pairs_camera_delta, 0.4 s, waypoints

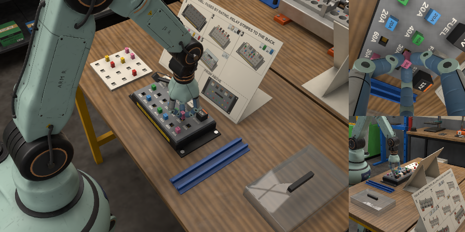R 27 -12 1044, 0 65 76, 81 -44 37, 11, tips 0 -13 146, 12 7 146, -12 7 146. Base. Camera 861, 0 -66 -76

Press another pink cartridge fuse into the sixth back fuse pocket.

position x=+0 y=+5 z=+6 rotation rx=+0.0 ry=-2.0 rz=-1.6 grip=-11 thumb thumb_x=+0 thumb_y=+7 thumb_z=-3 index index_x=-8 index_y=-5 index_z=-5 middle middle_x=+10 middle_y=-5 middle_z=-5
